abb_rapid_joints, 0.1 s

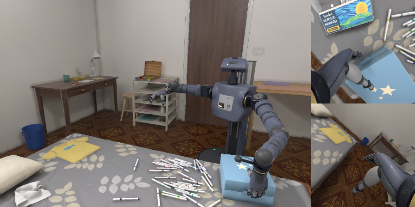R joints 87 70 -70 125 48 -115 92, 479 -399 347, 12 -17 -98, 56 -80 21, 96, tips 15 -12 123, 21 106 124, 4 106 125, -13 107 122, -28 104 102. L joints 62 46 -45 46 68 -106 33, 532 445 143, -61 -51 -60, -46 -39 80, 96, tips 15 12 123, 21 -106 124, 4 -106 125, -13 -107 122, -28 -104 102. Torso joints 373. Base. Camera 1401 820 791, -57 -77 -28, -80 60 0
T_ROB_R: MoveAbsJ [86.6,69.9,-70.1,125.1,47.6,-115.1,92.4], vmax, fine, tool0;
T_ROB_R: g_MoveTo 96.0;
T_ROB_R: Set_thumb [15.0,-12.0,123.1];
T_ROB_R: Set_index [21.1,105.6,124.2];
T_ROB_R: Set_middle [4.0,106.3,125.3];
T_ROB_R: Set_ring [-12.5,106.7,121.6];
T_ROB_R: Set_little [-28.1,104.4,102.2];
T_ROB_L: MoveAbsJ [62.2,46.0,-45.2,46.0,68.5,-106.3,32.8], vmax, fine, tool0;
T_ROB_L: g_MoveTo 96.0;
T_ROB_L: Set_thumb [15.0,12.0,123.1];
T_ROB_L: Set_index [21.1,-105.7,124.2];
T_ROB_L: Set_middle [3.9,-106.2,125.3];
T_ROB_L: Set_ring [-12.6,-106.9,121.5];
T_ROB_L: Set_little [-28.2,-104.4,102.2];
Set_torso [372.6];
Set_base [0.0,0.0,0.0];

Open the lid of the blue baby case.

T_ROB_L: MoveAbsJ [62.1,45.4,-45.5,44.5,68.1,-106.0,32.2], vmax, fine, tool0;
